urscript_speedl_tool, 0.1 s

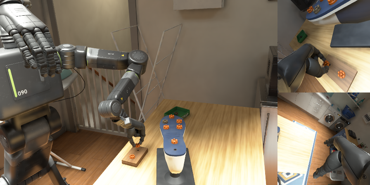R -230 121 526, 0 100 0, 78 0 -62, 96, tips 15 -12 123, 21 106 124, 4 106 125, -13 107 122, -28 104 102. L -43 583 910, 0 100 0, -83 0 -56, 8, tips 15 -30 124, 15 -62 125, 7 -44 63, -10 -41 57, -21 -41 52. Base. Camera 1480, -2 35 94, 100 6 0

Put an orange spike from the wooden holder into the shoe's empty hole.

speedl(in_tool([0.000, 0.000, 0.000, 0.00, 0.00, 0.00]), a=5) # right
rq_move(0) # right
set_thumb([0.000, 0.000, 0.000]) # right
set_index([0.000, 0.000, 0.000]) # right
set_middle([0.000, 0.000, 0.000]) # right
set_ring([0.000, 0.000, 0.000]) # right
set_little([0.000, 0.000, 0.000]) # right
speedl(in_tool([0.033, 0.003, -0.238, 0.03, -0.06, -0.22]), a=5) # left
rq_move(255) # left
set_thumb([0.000, 0.000, 0.000]) # left
set_index([0.000, 0.000, 0.000]) # left
set_middle([0.000, 0.000, 0.000]) # left
set_ring([0.000, 0.000, 0.000]) # left
set_little([0.000, 0.000, 0.000]) # left
set_base([0.000, 0.000, 0.00])
